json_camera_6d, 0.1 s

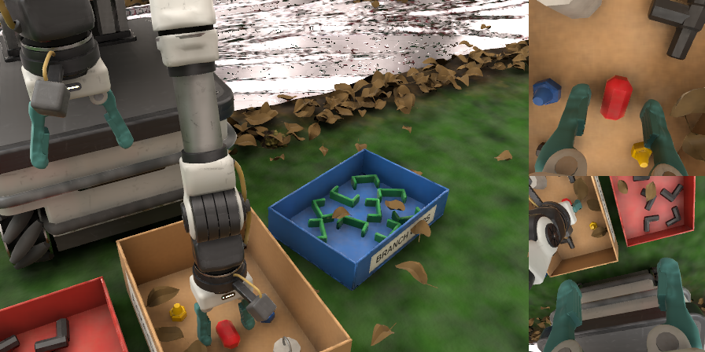R -192 -33 555, 0 81 58, -89 26 -36, 72. L -53 209 734, 4 86 51, -90 25 -34, 48. Camera 627, 0 -81 -58
{"right": {"position": [-0.192, -0.033, 0.555], "rotation": [0.446, 0.521, -0.728, -0.895, 0.259, -0.363], "gripper": 0.072}, "left": {"position": [-0.053, 0.209, 0.734], "rotation": [0.424, 0.451, -0.785, -0.905, 0.251, -0.344], "gripper": 0.048}}

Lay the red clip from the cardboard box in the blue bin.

{"right": {"position": [-0.192, -0.033, 0.555], "rotation": [0.446, 0.520, -0.728, -0.895, 0.259, -0.363], "gripper": 0.072}, "left": {"position": [-0.053, 0.214, 0.736], "rotation": [0.424, 0.452, -0.785, -0.905, 0.251, -0.344], "gripper": 0.008}}
